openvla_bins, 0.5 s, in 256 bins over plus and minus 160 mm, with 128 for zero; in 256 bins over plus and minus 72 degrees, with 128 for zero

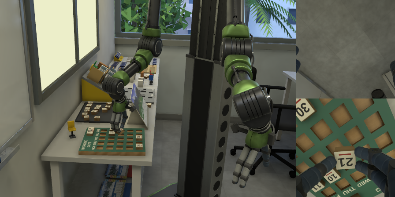R -138 142 1494, -7 96 28, -45 22 -86, 25, tips 0 -22 145, 12 21 147, -12 20 147. L 304 210 896, -3 94 33, 74 -20 64, 126, tips 0 75 145, 12 -74 147, -12 -74 147. Base. Camera 720, 3 -94 -33

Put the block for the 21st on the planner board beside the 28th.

159 158 93 135 93 114 21 128 128 128 128 128 128 128 128 128 128 128 128 128 128 128 255 128 128 128 128 128 128 128 128 128 128 128 128
